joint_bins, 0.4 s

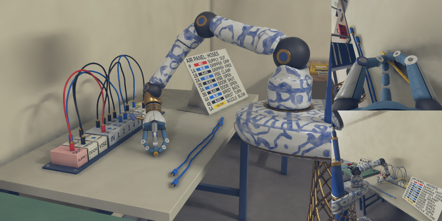R joints 28 69 24 84 17 57 45, 507 63 19, -23 67 -71, 22 -67 -71, 3, tips 0 -5 142, 11 2 144, -11 3 144. Torso joints 595. Base. Camera 110 1279 530, 27 -92 -27, -96 -27 -3

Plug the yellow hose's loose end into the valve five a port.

137 103 136 146 122 120 124 12 128 128 128 128 128 128 128 128 128 127 128 128 128
